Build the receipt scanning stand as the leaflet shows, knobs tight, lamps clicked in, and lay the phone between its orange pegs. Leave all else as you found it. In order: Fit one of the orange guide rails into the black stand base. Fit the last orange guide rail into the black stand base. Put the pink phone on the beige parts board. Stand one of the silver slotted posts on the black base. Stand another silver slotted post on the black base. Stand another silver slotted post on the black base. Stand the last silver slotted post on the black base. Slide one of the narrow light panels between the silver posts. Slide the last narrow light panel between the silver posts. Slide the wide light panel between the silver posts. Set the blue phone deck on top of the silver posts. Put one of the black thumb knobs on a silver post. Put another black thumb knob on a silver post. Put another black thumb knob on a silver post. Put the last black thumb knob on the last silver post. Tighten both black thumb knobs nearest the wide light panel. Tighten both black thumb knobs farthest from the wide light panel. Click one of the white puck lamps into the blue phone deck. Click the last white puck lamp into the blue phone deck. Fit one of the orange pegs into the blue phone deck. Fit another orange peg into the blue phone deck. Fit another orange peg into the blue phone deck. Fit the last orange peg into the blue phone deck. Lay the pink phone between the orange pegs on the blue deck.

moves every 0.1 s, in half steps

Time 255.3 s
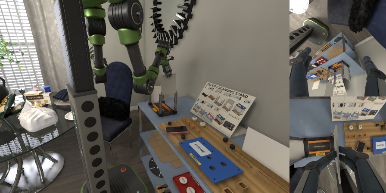C521 R547562523533594497530486406000t500491645i512507646m488505646e497562452 L404569609530594485546500589126t500575645i512426647m488426647e409565537

R504508498499500501500
R506508500499500504500
hold
R504504498
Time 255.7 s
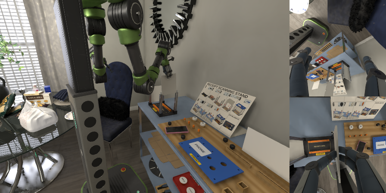C521 R547563523532595496530486406000t500491645i512507645m488505646e498562452 L404569609530594485546500589126t500575645i512426647m488426647e409565537

hold
hold
hold
R503500497
R503496497
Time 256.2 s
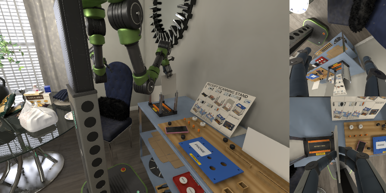C521 R547563523532595496530486406000t500491645i512507645m488505646e498562452 L404569609530594485546500589126t500575645i512426647m488426647e409565537

R503494497
R500492497
hold
hold
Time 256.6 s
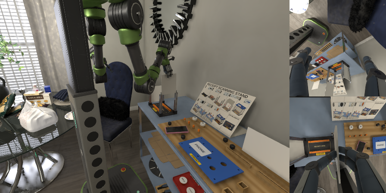C521 R548562523531595496530486406000t500491645i512507645m488505646e499561453 L405569609529594485546500589126t500575645i512426647m488426647e409565537

hold
Rt500521490m500476485
R500498497
hold
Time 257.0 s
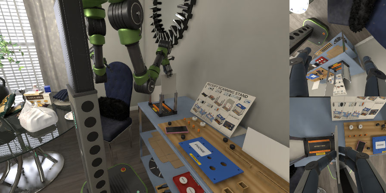C521 R547562523531595496530486406000t500491645i512507645m488505646e499561453 L404569609530594485546500589126t500575645i512426647m488426647e409565537

hold
hold
R500494497
R500490497
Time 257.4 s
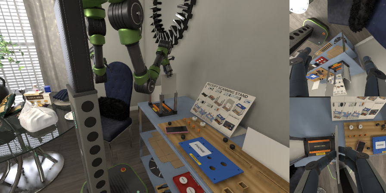C521 R548562523531595496530486406000t500491645i512507645m488505646e499561453 L404569609530594485546500589126t500575645i512426647m488426647e409565537

R500486497
R500486497
R500488497
hold
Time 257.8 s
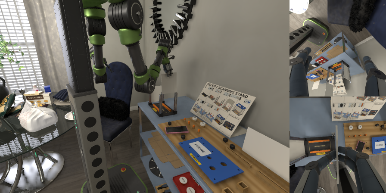C521 R548560523531595496530486406000t500491645i512507645m488505645e499561454 L404569609530594485546500589126t500575645i512426647m488426647e409565537

hold
hold
hold
hold
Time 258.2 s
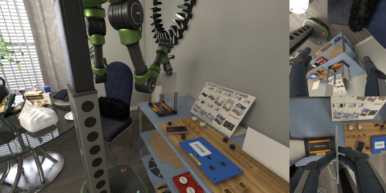C521 R548560523531595496530486406000t500491645i512507645m488505645e500561454 L404569609530594485546500589126t500575645i512426647m488426647e409565537

hold
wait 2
R500498494506496500500
R498498493508492500500
R497496492514490500500
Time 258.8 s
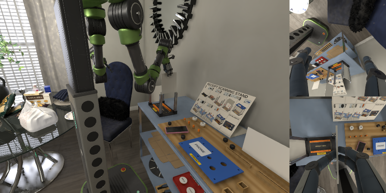C521 R548560523531595499532488406000t500491645i512507645m488505645e499561453 L404569609530594485546500589126t500575645i512426647m488426647e409565537

R497496492516490501500
R497500492513492501500
hold
R498502496
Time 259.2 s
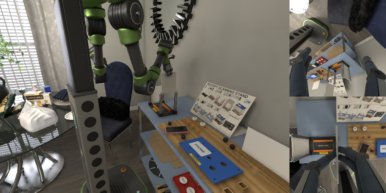C521 R547559522531595506536494407000t500491645i512507645m488505645e498562450 L404569609530594485546500589126t500575645i512426647m488426647e409565537

hold
hold
hold
Rt500522488i500483491m500477486
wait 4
R500500497
hold
R500504497
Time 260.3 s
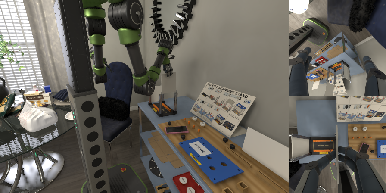C521 R547560523531595506536494407000t500491645i512507645m488505645e498563450 L404569609530594485546500589126t500575645i512426647m488426647e409565537

R500508497
R498508496
R497506497
R497506497
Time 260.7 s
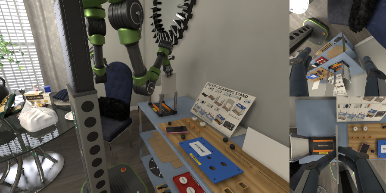C521 R547561522531595506536494407000t500491645i512507645m488505645e498563449 L404569609530594485546500589126t500575645i512426647m488426647e409565537

R497506497
R498508496
R500508497
R503508497
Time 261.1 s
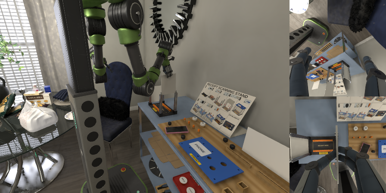C521 R547563523531595506536494407000t500491645i512507645m488505645e497563448 L404569609530594485546500589126t500575645i512426647m488426647e409565537

R506506497500500503500
R506504497
R503502497500500503500
hold
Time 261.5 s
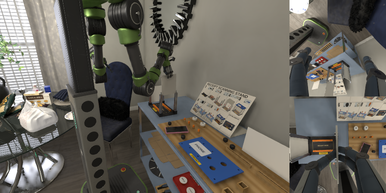C521 R548564523530595506536495407000t500491645i512507645m488505645e497563448 L404569609530594485546500589126t500575645i512426647m488426647e409565537

hold
hold
R504508498499500504500
R508520500499500507500
R508540500
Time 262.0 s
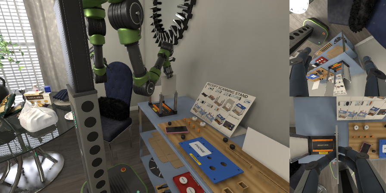C521 R548565523528596506537495407000t500491645i512507645m488505645e498563448 L404569609530594485546500589126t500575645i512426647m488426647e409565537

R507554498499500504500
R503572497
R500582497
R498592496
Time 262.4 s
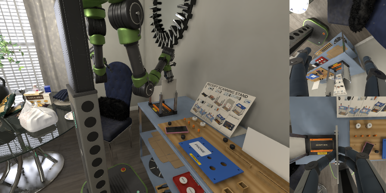C521 R549575523526596505537495407000t500491645i512507645m488505645e496564445 L404569609530594485546500589126t500575645i512426647m488426647e409565537

R498594496
R498594496
R498590496
R500582497
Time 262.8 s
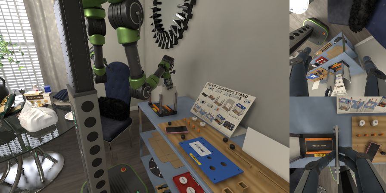C521 R549589523526596505537495407000t500491645i512507645m488505645e492566440 L404569609530594485546500589126t500575645i512426647m488426647e409565537

R500576497
R500562497
R498550496
R498536496
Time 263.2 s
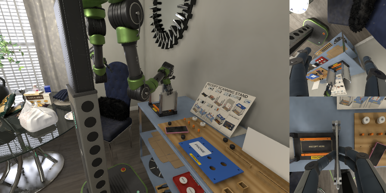C521 R549600523526596505537495407000t500491645i512507645m488505645e490567437 L404569609530594485546500589126t500575645i512426647m488426647e409565537

R500524497
hold
hold
hold
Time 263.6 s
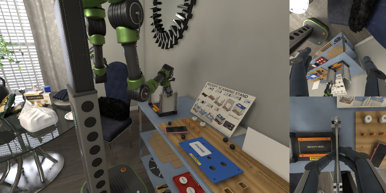C521 R549603523526596505537495407000t500491645i512507645m488505645e489567437 L404569609530594485546500589126t500575645i512426647m488426647e409565537

hold
Rt500512495i500491496m500488494
Rt500499500i500499500m500499500
Rt500498500i500501500m500501500
Rt500498500i500503500m500502500
Rt500497500i500504500m500504500
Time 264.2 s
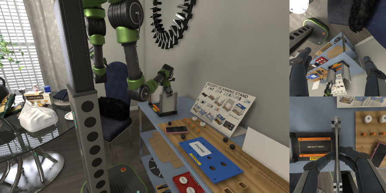C521 R549603523526596505537495407002t500488646i512509646m488507646e489567437 L404569609530594485546500589126t500575645i512426647m488426647e409565537

Rt500493500i500508500m500510500
Rt500490500i500510501m500513501
Ri500509501
Rt500496500
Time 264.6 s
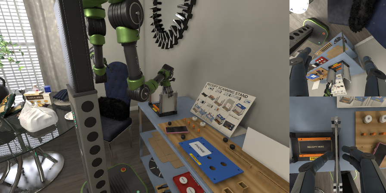C521 R549603523526596505537495407024t500478646i512519647m488519647e489567437 L404569609530594485546500589126t500575645i512426647m488426647e409565537

Rm500503500
hold
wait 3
R498480496
R498462496
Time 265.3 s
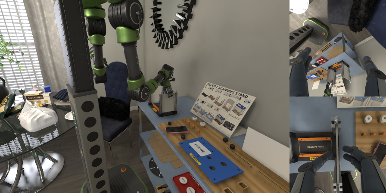C521 R549603523526596505537495407026t500478646i512521647m488521647e489567437 L404569609530594485546500589126t500575645i512426647m488426647e409565537

R500450497
R500454497
R500468497
hold
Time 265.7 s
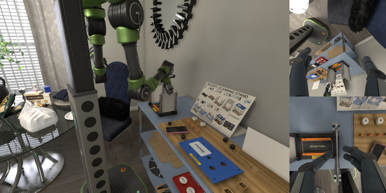C521 R549596523526596505537495407026t500478646i512521647m488521647e490566438 L404569609530594485546500589126t500575645i512426647m488426647e409565537

hold
hold
hold
R499498499
R499488499e500490500 L500488497e500490500
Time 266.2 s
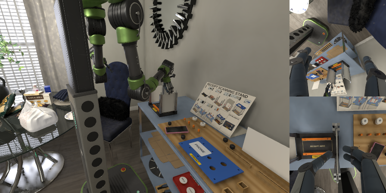C521 R549595523526596505537495407026t500478646i512521647m488521647e491566438 L404569609530594485546500589126t500575645i512426647m488426647e409565537

R499474499e500474500 L500472497e500474500
R500454497e500456500 L500452497e500456503
R500438497e501446501 L498436496e499444504
R498430496e503440503 L498430496e497440506
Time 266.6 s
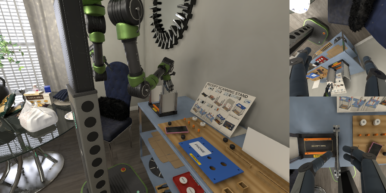C521 R549590523526596505537495407026t500478646i512521647m488521647e491561438 L404564609529594485546500589126t500575645i512426647m488426647e408560537

R498430496e503440503 L498430496e497440506
R500436497e501442501 L500438497e500440503
R500450497e499442499 L500450497e501444496
Re499456499 L500468497e503458494
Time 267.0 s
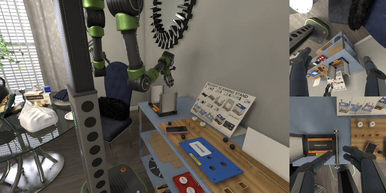C521 R549580523526596505537495407026t500478646i512521647m488521647e491552439 L404554609529594485546500589126t500575645i512426647m488426647e408551537

hold
hold
hold
hold
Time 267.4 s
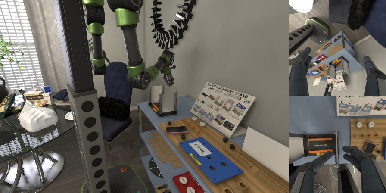C521 R549578523526596505537495407026t500478646i512521647m488521647e490549438 L404552609530594485546500589126t500575645i512426647m488426647e409548537

B500499501
B499491507
B498476519
B496460532
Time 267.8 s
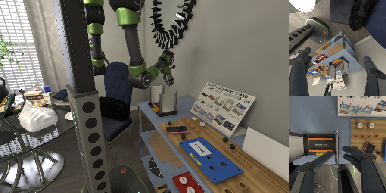C521 R549578523526596505540494409026t500478646i512521647m488521647e493549436 L401553604530594485543501590126t500575645i512426647m488426647e409548532

B495450541
B495446543
B496450539
B497461531
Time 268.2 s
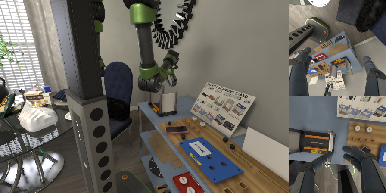C521 R553578514525596510550496414026t500478646i512521647m488521647e505549425 L397551577531594490532499595126t500575645i512426647m488426647e411548511

B498478519
hold
hold
hold
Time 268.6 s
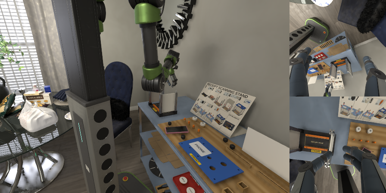C521 R552578517525596509552495415026t500478646i512521647m488521647e509549423 L395552577532594490530500595126t500575645i512426647m488426647e411548506

hold
hold
hold
hold
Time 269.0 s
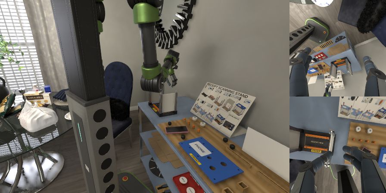C521 R552578515525596510552495415026t500478646i512521647m488521647e509549422 L395552575532594490530500595126t500575645i512426647m488426647e412548505

hold
hold
hold
hold
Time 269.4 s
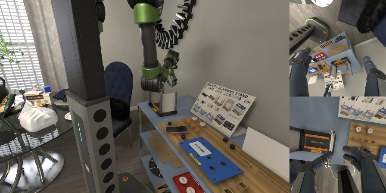C521 R552578516525596509552495415026t500478646i512521647m488521647e509549423 L395552576532594490530500595126t500575645i512426647m488426647e412548506

hold
hold
hold
R517502470499494501500
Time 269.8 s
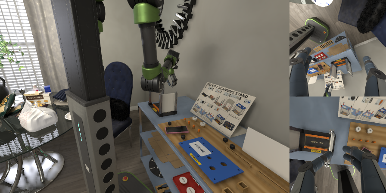C521 R552578516525596510552495415026t500478646i512521647m488521647e509549422 L395552576532594490530500595126t500575645i512426647m488426647e412548505

R535506442497490503500
R556510408496482504500
R570512387495478506500
R579514374493474507500
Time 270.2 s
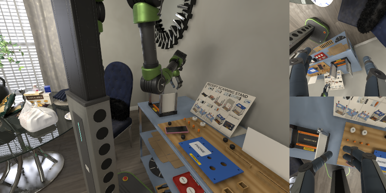C521 R560580503522597510560495420026t500478646i512521647m488521647e509550418 L395552576532594490530500595126t500575645i512426647m488426647e412548506

R582514371492474509500
R584514370490474507500 L500498497
R582514371492474506500
R581514370493476502500
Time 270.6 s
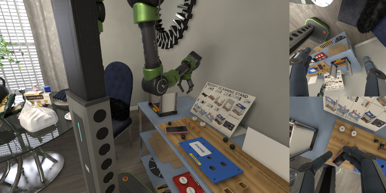C521 R573582483517598509571494429026t500478646i512521647m488521647e511550415 L395552576532594490530500595126t500575645i512426647m488426647e411548506

R581514370496480499500
R581516367500486492500
R581516367502492483500
R581516367503496476500
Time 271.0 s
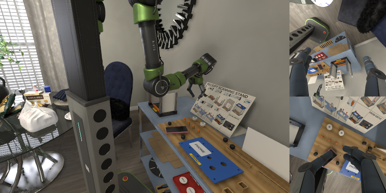C521 R584584466519598510575492435026t500478646i512521647m488521647e512550412 L395552576532594490530500595126t500575645i512426647m488426647e411548506

R582516371499496472500
R588516377495494470500
R595516384488490469500
R604514389483486471500
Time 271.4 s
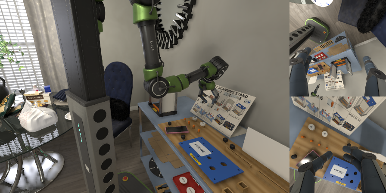C521 R600587445535593510576479438026t500478646i512521647m488521647e512550409 L395552576532594490530500595126t500575645i512426647m488426647e411548506

R608514393479484472500
R611512396475482477500
R614512399472480480500
R614512399470476485500
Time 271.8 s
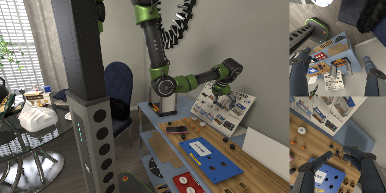C521 R617589429545589503578463449026t500478646i512521647m488521647e520549409 L395552576532594490530500595126t500575645i512426647m488426647e411548506

R613512397469474490500
R611512393469472495500
R607512389468470502500
R600512385469468509500
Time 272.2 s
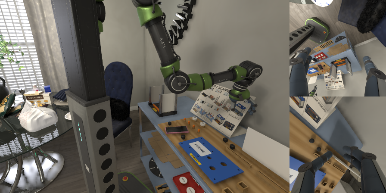C521 R634592413547588496583454469026t500478646i512521647m488521647e535544408 L395552576532594490530500595126t500575645i512426647m488426647e411548506

R589514378468466517500
R572514373468462522500
R554514370467458529500
R529510379464450532500
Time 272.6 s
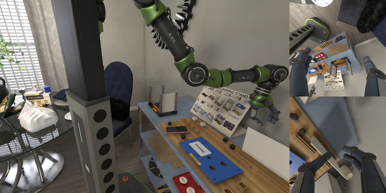C521 R646594394537592490592462494026t500478646i512521647m488521647e553535404 L395552576532594490530500595126t500575645i512426647m488426647e411548506

R505508392463442534500
R487504408466442534500
R478504421471448531500
R477510443478462523500
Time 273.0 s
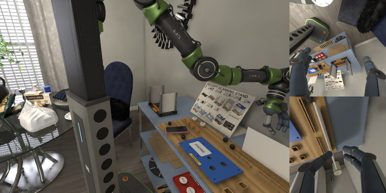C521 R644596379525595483594480527026t500478646i512521647m488521647e561529401 L395552576532594490530500595126t500575645i512426647m488426647e411548506

R479522464485476516500
R484524482
R491522492
R494516497499498501500
